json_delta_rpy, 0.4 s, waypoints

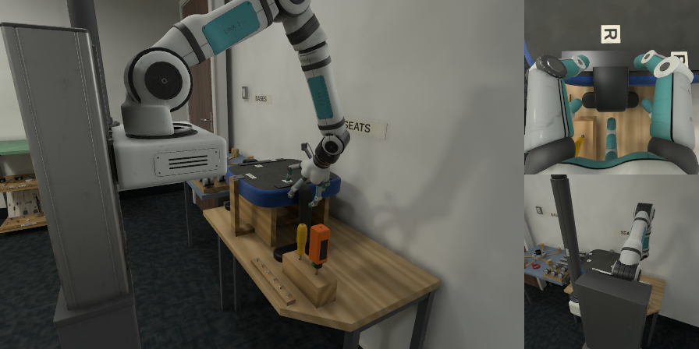R 557 168 254, 0 61 -80, 58 -65 -49, 114, tips 0 -63 147, 60 -19 147, 37 50 147, -41 56 147, -59 -19 147. Base. Camera -32 -633 608, 44 85 -30, 89 -46 1

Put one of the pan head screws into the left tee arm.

{"arm": {"position": {"x": -15.7, "y": -62.6, "z": 57.5}, "rotation": {"roll": -6.0, "pitch": -2.9, "yaw": 9.0}, "grip": 0.70, "thumb": {"thumb_x": 0.0, "thumb_y": 0.2, "thumb_z": 0.0}, "index": {"index_x": -0.4, "index_y": 0.1, "index_z": 0.0}, "middle": {"middle_x": -0.2, "middle_y": -0.2, "middle_z": -0.2}, "ring": {"ring_x": 3.6, "ring_y": -4.8, "ring_z": 0.0}, "little": {"little_x": -0.4, "little_y": 0.0, "little_z": 0.0}}}
